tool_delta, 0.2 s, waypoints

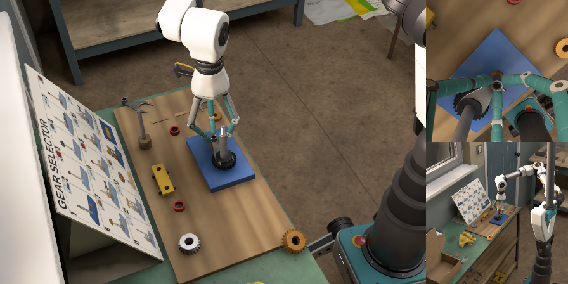R -29 840 804, 1 100 -2, 81 0 59, 15, tips 0 -14 199, 12 7 199, -12 7 199. Base. Camera 911, -3 73 68, 100 4 0

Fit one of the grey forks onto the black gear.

R500500500500500500502t500498500i500500500m499501500 B500500500
